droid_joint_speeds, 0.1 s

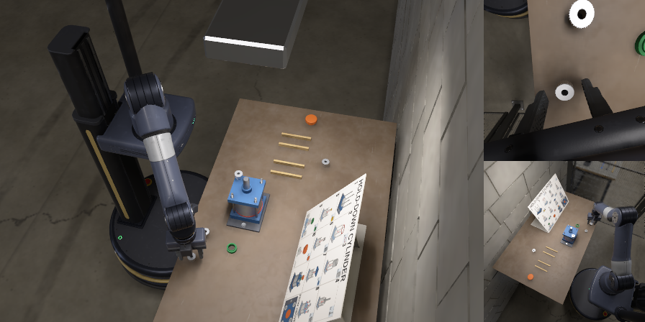R joints 56 54 71 0 54 14, 357 -446 32, 1 0 -100, 94 33 1, 50. Torso joints 532. Base. Camera 755 -1036 1345, -21 58 -78, 96 27 -5

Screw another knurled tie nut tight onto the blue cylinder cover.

[0.00, 0.05, -0.01, 0.00, -0.04, 0.00, 0.54, 0.000, 0.000, 0.000, 0.00]
